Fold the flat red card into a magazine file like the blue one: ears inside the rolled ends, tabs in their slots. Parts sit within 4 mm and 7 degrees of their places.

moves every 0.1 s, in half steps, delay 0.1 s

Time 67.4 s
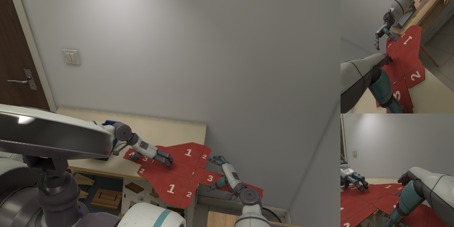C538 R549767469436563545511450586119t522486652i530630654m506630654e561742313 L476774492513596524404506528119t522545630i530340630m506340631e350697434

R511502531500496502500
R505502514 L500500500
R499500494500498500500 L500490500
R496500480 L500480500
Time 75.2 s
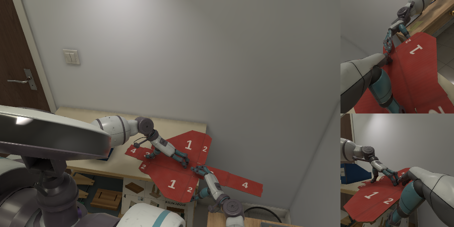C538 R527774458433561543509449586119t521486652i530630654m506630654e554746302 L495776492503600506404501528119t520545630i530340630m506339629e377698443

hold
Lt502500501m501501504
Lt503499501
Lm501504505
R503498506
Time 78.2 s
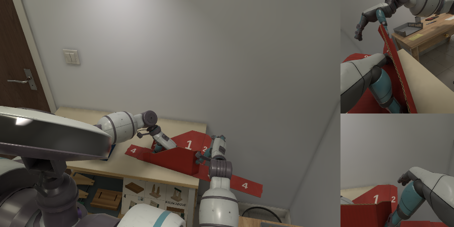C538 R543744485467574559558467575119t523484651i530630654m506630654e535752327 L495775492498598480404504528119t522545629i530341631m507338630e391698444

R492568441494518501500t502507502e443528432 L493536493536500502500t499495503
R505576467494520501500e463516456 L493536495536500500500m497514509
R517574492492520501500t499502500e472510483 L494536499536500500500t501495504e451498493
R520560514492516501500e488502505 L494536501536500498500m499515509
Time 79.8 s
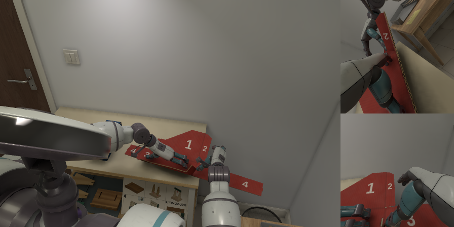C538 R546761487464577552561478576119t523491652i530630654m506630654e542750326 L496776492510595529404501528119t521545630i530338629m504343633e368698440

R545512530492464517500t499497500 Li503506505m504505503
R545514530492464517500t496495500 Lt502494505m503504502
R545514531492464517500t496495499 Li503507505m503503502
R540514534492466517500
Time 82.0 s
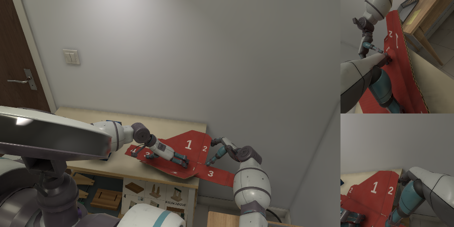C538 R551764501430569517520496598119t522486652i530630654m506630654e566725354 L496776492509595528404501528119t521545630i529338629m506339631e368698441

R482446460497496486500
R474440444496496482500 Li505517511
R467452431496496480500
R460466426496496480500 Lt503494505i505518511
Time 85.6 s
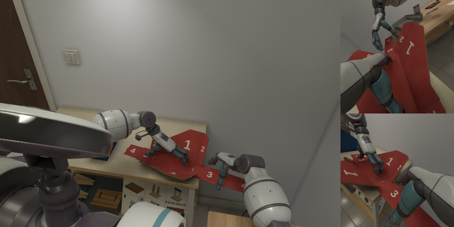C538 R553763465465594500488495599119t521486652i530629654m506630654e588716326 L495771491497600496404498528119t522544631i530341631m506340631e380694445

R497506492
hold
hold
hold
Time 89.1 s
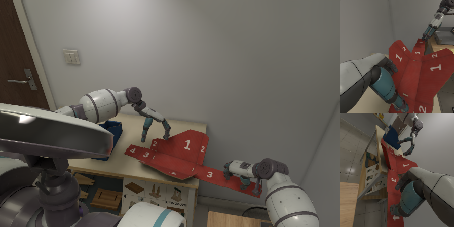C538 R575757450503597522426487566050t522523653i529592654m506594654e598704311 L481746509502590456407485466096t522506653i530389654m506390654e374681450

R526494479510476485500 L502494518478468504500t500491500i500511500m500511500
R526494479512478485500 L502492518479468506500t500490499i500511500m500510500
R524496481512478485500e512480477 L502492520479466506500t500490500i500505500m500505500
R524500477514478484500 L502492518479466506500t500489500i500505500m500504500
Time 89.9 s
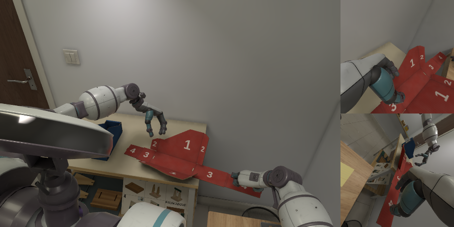C538 R585755441514588545407496537055t522521653i529595655m506596654e602698301 L483742516521573435433463436055t522481653i530406654m506406654e377679451

R514512476523484490500 L502492518478466504500t500499500i500501500m499500500
R509518475525486489500 L502490518479466506500t500499500m500499500
R507522473527486491500 L500492518479468506500t500500501i500496501m500498501
R507522475527488493500 L504494518481468506500t500499500
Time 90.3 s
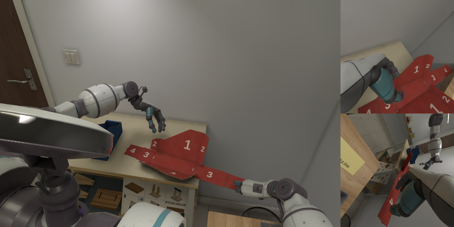C538 R588758437515578561403498525055t522521653i529595655m506596654e601698292 L484740519535563431452449429051t522479653i530408654m506407654e378677452

R508524477527488493500 L508504519481468506500
R506526479527488493500 L520526516483472506500
R506532481527488493500 L531552513486478503500
R507538487525488493500 L539570506492488503500
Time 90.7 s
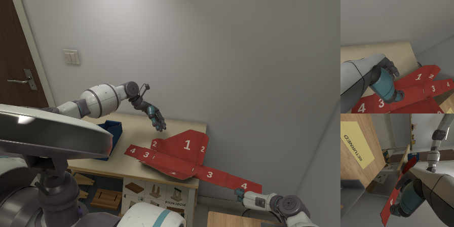C538 R589762433512564576401499516055t522521653i529595655m506596654e597703282 L487742523547556432469438428051t522478653i530407655m506407655e381677452

R506540497520490496500e463548492 L538570502e558526496
R502526502512494499500e478528500 L524546500500500500500e536514496
Re492510501 L508518499
hold
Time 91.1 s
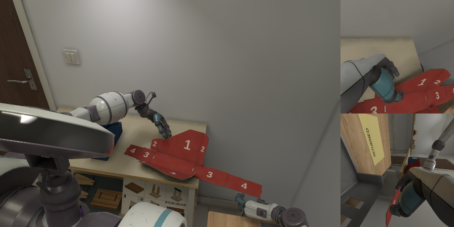C538 R590768433508554584401499510055t522521653i529595655m506596654e590712280 L494754524549554432472435429051t522478653i530407655m506407655e392682452

R498500498
hold
hold
R502498502 L500500502
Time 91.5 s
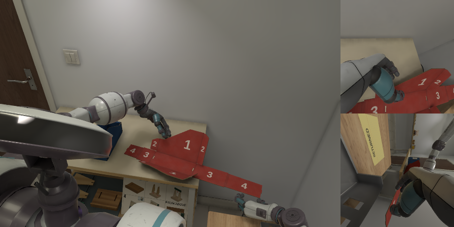C538 R589768432508554584401499510055t522521653i529595655m506596654e590712280 L493754523549554432472436429051t522478653i530407655m506407655e391682451

R502496504
L498498500
R500498502
hold
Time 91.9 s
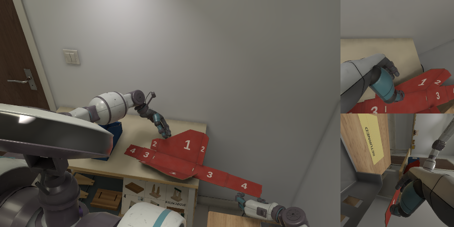C538 R590768433508554584401499510055t522521653i529595655m506596654e590712280 L493754524549554432472436429051t522478653i530407655m506407655e391682451

hold
L507506491t500498500i500503500m500502500
L514514482t500495500i500506500m500505500
L518518478i500506500m500505500
L516516478t500496500i500506500m500505500
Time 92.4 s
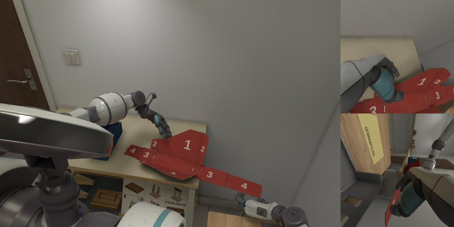C538 R590768433508554584401499510055t522521653i529595655m506596654e590712280 L494755522549554432472436429046t522476653i530410655m506409655e391683451

L516516478t500496500i500506500m500505500
L516518480i500506500m500505500
L511510487t499496500i500506500m500505500
L506502495t499496500i500506500m500505500
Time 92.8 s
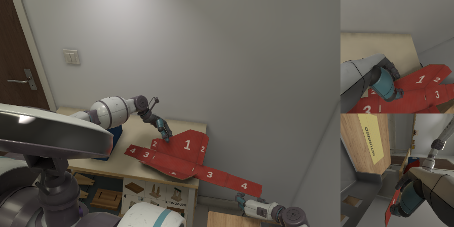C538 R590768433508554584401499510055t522521653i529595655m506596654e590712280 L498759517549554432472436429034t522471653i530417655m506416655e390685450

Lt500496500i500506500m500505500
Lt500495500i500507500m500505500
Lt500495500i500507500m500505500
Lt500495500i500507500m500505500
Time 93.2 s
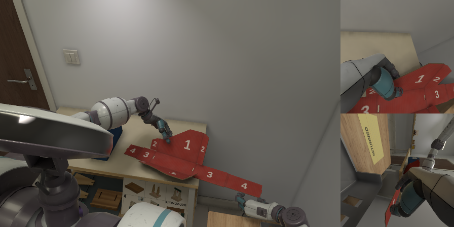C538 R590768433508554584401499510055t522521653i529595655m506596654e590712280 L498759517549554432472436429023t521466653i530425655m506422655e390686450

Lt500495500i500507500m500505500
Lt500495500i500507499m500505500
Lt500495500m500506500
Lt500495500m500506500
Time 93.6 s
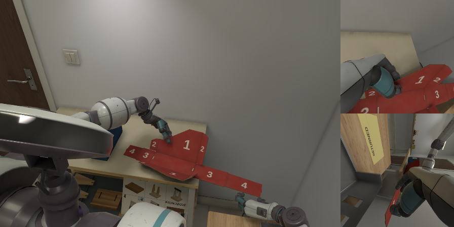C538 R590768433508554584401499510055t522521653i529595655m506596654e590712280 L498759517549554432472436429009t522460653i530434655m506428655e390686450

Lt500495500m500506500
Lt500499500m500501500
Lt501488496i499509497m500503498
Lt502476490i499517492m500507495
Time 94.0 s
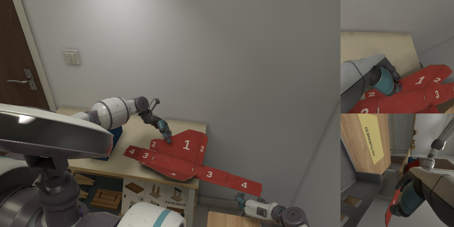C538 R590768433508554584401499510055t522521653i529595655m506596654e590712280 L498759517549554432472436429001t522456654i530435655m506434655e390686450

Lt504467485i499523489m501510494
L498500498
Li499523489m501510495
hold
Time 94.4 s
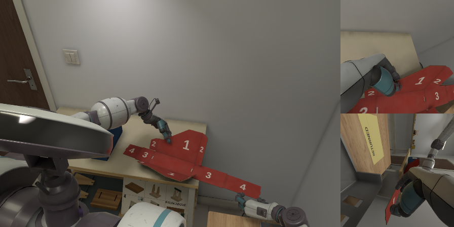C538 R590768433508554584401499510055t522521653i529595655m506596654e590712280 L498759517549554432472436429000t522453652i529437654m507435653e390686450

hold
L500480502500500496500
L498462504497500494500
L496450504497500492500
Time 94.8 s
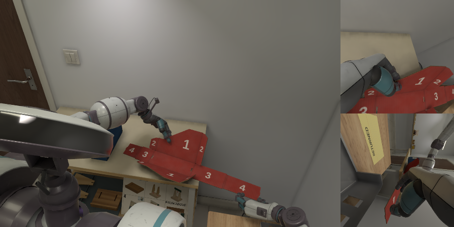C538 R590768433508554584401499510055t522521653i529595655m506596654e590712280 L498756517550553432471436429000t522453652i530437654m506435653e389686450

L498452502497500492500e486484505
L498454504495500492500e488484505
L498452504495500490500e490486505
L498454502495502490500
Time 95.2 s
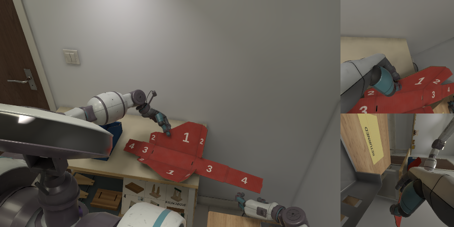C538 R590768433508554584401499510055t522521653i529595655m506596654e590712280 L498746518553549431468436430000t522453652i530437654m506435653e386682451

L498454504497500492500
L498470502497500494500
hold
hold
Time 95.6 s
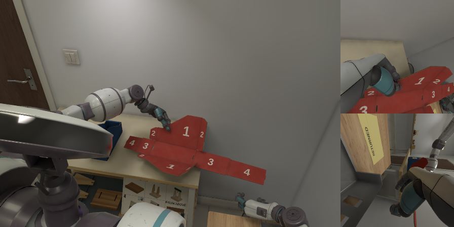C538 R590768433508554584401499510055t522521653i529595655m506596654e590712280 L498739518555546430465437431000t522453652i530437654m506435653e384680451

L500500502
R503500506
R514500537 Lm500509496
R525500570
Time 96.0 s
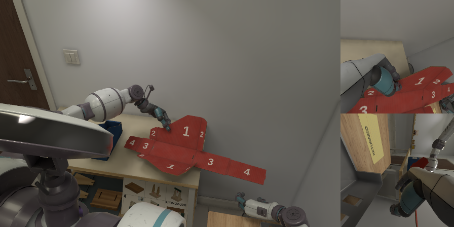C538 R590768434508554584401499510055t522521653i529595655m506596654e590712281 L498739518555545430464437431000t522453652i530437654m506435653e384681451

R532500591e500520593
R531498587 L500506502
R520494554494502503500 L502520500504500502500
R504488520490504505500 L504534498508498501500
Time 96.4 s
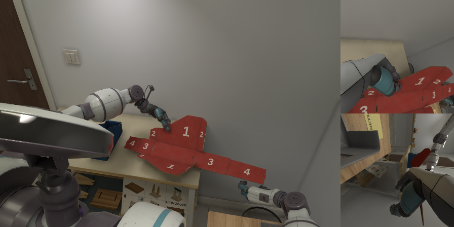C538 R596768451507554584400499510055t522521653i529595655m506596654e589717298 L498740519555546430465437431000t522453652i530437654m506435654e384681451

R498488498489506507500 L504544496512498503500
R496488496491506507500 L504546496512498503500
R498488500491504507500 L506546497512498503500
R498490502489504509500 L506550499512498503500e495512494
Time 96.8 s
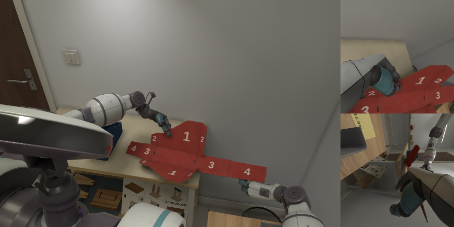C538 R596765451508560579401495514055t522521653i529595655m506596654e591715301 L499749518555552435467442426000t521453652i530437654m505435654e383684450

R498488502489504509500 L506550499512498503500e495510494
R496482500489504509500 L502546498514498503500e491512493
R490456503489504511500 L499524492524498498500
R481428506490506515500 L495500486533500491500
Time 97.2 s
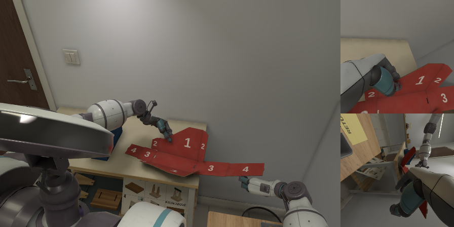C538 R595763452506567574402490517055t522521653i529595655m506596654e593712302 L500759518555559441469449420000t522453652i530436655m506437654e383687449

R463416514488506517500e523462512 L492490483537500486500i499525487m501506496
R448420521482506520500e522466522 L492492481537500484500
R439426530480506522500e516474535 L494494481537502484500
R433440531478504522500m499500501e509484543 L494498481537502486500
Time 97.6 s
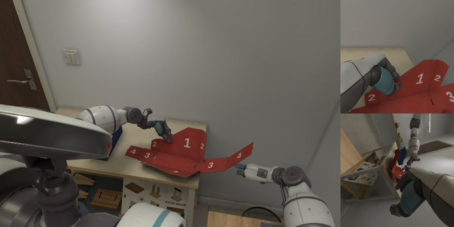C538 R587746455500575566405479523055t522520653i529595655m506596654e598705305 L498757516561567458466474410000t523453652i529435655m506438653e370688446

R433444533478502520500e505486552 L494494481537500486500t501470487i499528486m500504498
R439454530478500518500e502490554 L496496480535500484500
R462474520485500512500 L498500484523502490500
hold
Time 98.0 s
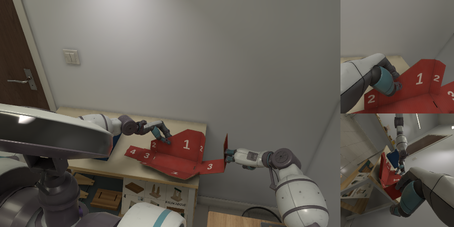C538 R573736460490584554409471529055t522520653i529595655m505595655e599702315 L497756513567569474464500407000t524453652i530434655m506439652e359691441

hold
Rm500501499
R496498502500498502500 L502502500502500498500
R479490514493496507500 L500500496510500497500
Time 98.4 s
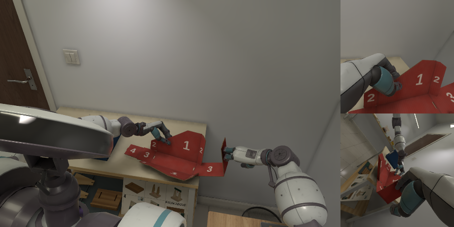C538 R573736461489584553409470529055t522520653i529595655m505595655e599702317 L498756513568569475464502407000t524453652i530434655m506438652e358692441

R458480526483492510500 L497502490517500494500
R437470537475492513500 L495504486517500494500t499471487i498529485m500503499
R422466540471494513500m501501500 L495506486514500495500
R414468541471494513500e483490586 L495508486
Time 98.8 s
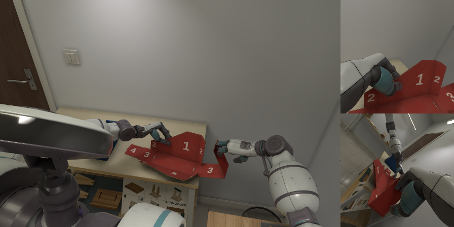C538 R563731466480589541410467529055t522520653i529595655m505596654e597702327 L497755511569570482464512407000t524452652i530434655m506438653e355694438

R416474539471494513500i501501500e479490585 L495510486
R419482536473494511500e474494579 L494510484
R427486534477496508500e471496571 L494512484
R441480528481496506500 L494512484
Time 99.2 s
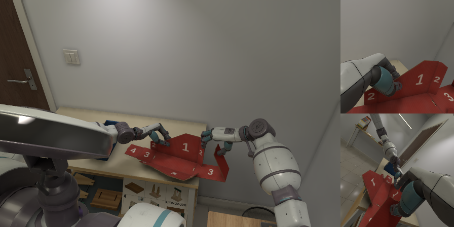C538 R545727472471593522412465532056t522520653i530596655m506596654e593700344 L496755508570569483465514408000t524452652i530434655m506437653e353697436

R456472523484496506500 L495512486498502502500
R460482518
R460500518498498502500
R459516516m500499500 L498514498498500502500t498472488
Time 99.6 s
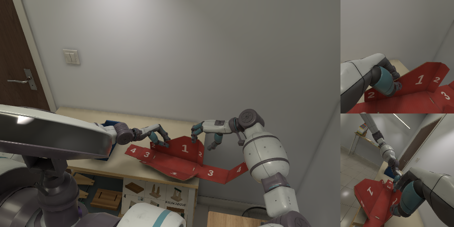C538 R535723476468594513412466533056t522520653i530596655m506596654e588699355 L496755506570569483464513408000t523452652i530435655m505436653e352698435

R465524516500500500500
R471532513
R479532510
R489522507
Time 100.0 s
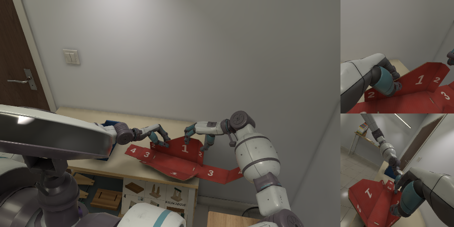C538 R528728479468594512412466533055t522520653i530596655m506596654e585702358 L495755506570569482464513407000t523452652i530435655m505436653e351698435

hold
hold
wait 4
R498500502
hold
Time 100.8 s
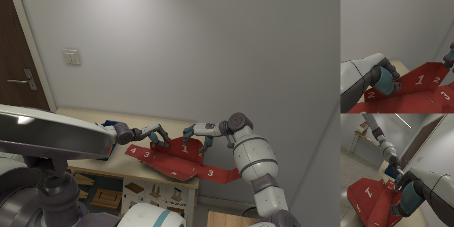C538 R527730479468594513412465533055t522520653i530596655m506596654e583703359 L495755506570569483464513407000t523452652i530435655m505436653e351698435

hold
hold
R497516512500502498500 L498514498502500500500t497472488i498529485m501505498
R494534519498502496500e491500513
R492544517495502490500
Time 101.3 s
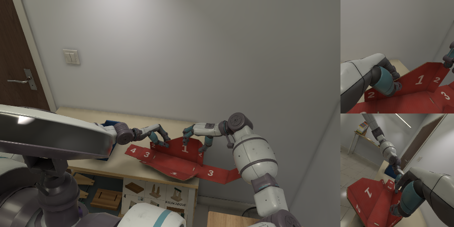C538 R527731480468594513412466533055t522520653i530596655m506595654e583703359 L495755506570569483464514408000t523452652i530435655m506436654e351698434

R495540511494502484500 L498514500500502500500
R495538507494500484500 L498514498
R496540502494500484500
R496540502494500484500 L498514496500500502500
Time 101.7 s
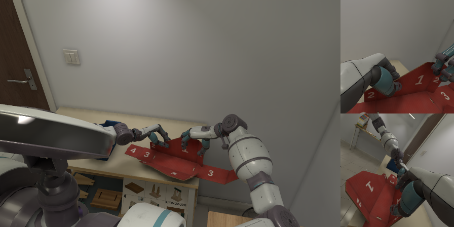C538 R526740482476597509410475535055t522520653i530596655m506595654e581703362 L495755506571569483464514408000t522452652i530435655m506436654e351698434

R494538503494500483500 L498514496
R494538505494500481500 L498514496
R496534504494500483500
R498520504
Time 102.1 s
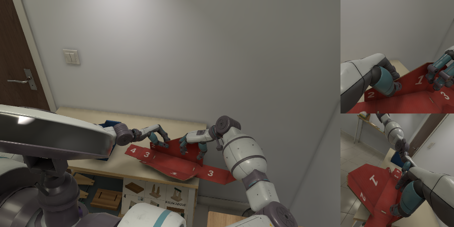C538 R525748482489599505407487536055t522520653i530596655m506595654e580702365 L495755506571569484464515408000t522452652i530435655m506436654e351699434

R498508502498500496500
hold
hold
hold
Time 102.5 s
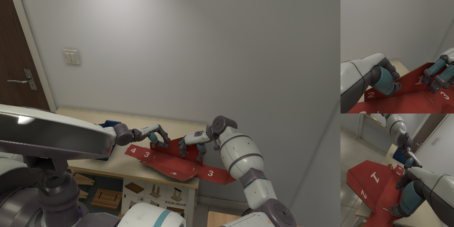C538 R525750482493600503407493536055t522520653i530596655m506595654e579701367 L495755506571569484464515408000t522453652i530435655m506436654e351699434

hold
hold
R500504500
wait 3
R530496483504500500500 L498512498496500502500
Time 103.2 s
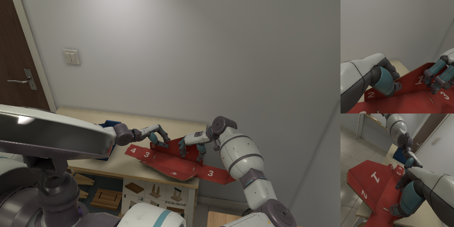C538 R525751482493600503407493536055t522520653i530596655m506595654e579702366 L495755506571569484464515408000t522453652i530435655m506436654e351699434

R562492461506500497500e545490445 L498508498492500503500
R583490447508500497500e555484432 L498504500490500505500
R581488445510498497500 L500500502488502505500
R574496434515494492500 L501500510484502506500e513464527
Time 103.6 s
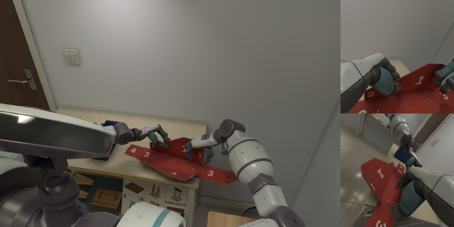C538 R535749476495600507407493536055t522520653i530596655m506595654e586700357 L495755505570569481464510407000t522453652i530436654m506436654e351697435

R566504423521492488500 L503502514483500508500e519464528
R559512413527490485500 L504502516483500508500e523472524
R557518410530490483500 L505502514484500506500e524478520
R550536416530486483500 L506502516484500506500e526486517
